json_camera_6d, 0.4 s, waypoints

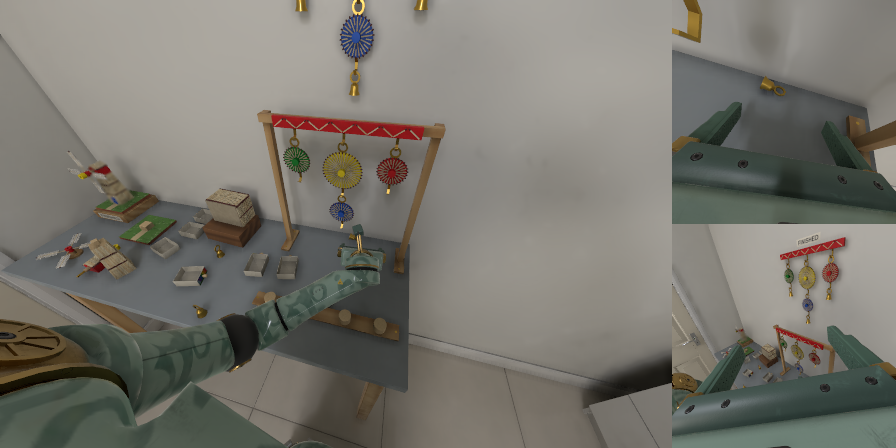R 213 -136 31, -54 -50 67, 83 -44 34, 110. L 81 81 717, 10 -13 99, 99 11 -9, 108. Base. Head 24 42. Camera 585, 0 -74 -67
{"right": {"position": [0.213, -0.136, 0.031], "rotation": [-0.121, -0.747, -0.654, 0.831, -0.436, 0.344], "gripper": 0.110}, "left": {"position": [0.081, 0.081, 0.717], "rotation": [0.100, -0.985, -0.143, 0.990, 0.113, -0.090], "gripper": 0.108}, "base": [0.000, 0.000, 0.000], "head": [0.421, 0.732]}

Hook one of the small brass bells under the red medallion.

{"right": {"position": [0.213, -0.136, 0.031], "rotation": [-0.121, -0.746, -0.654, 0.831, -0.437, 0.344], "gripper": 0.110}, "left": {"position": [0.092, 0.050, 0.777], "rotation": [0.069, -0.987, -0.144, 0.996, 0.078, -0.052], "gripper": 0.108}, "base": [0.000, 0.000, -0.001], "head": [0.420, 0.732]}
